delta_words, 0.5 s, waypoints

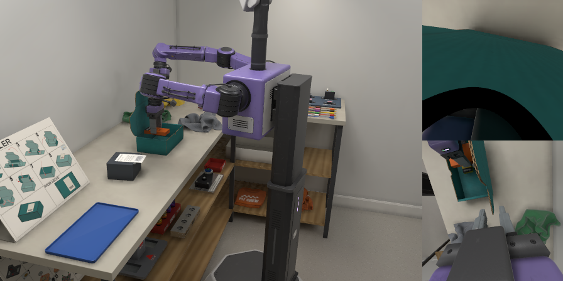R -270 545 2046, -8 94 -33, -96 2 28, 30. L -256 670 1835, 0 100 -1, 28 1 96, 55. Base. Camera 768, 0 37 93, 100 -1 0

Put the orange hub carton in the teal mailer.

R right 1 L right 25 down 50 away 80 tipaway 0 close 3 B500500500
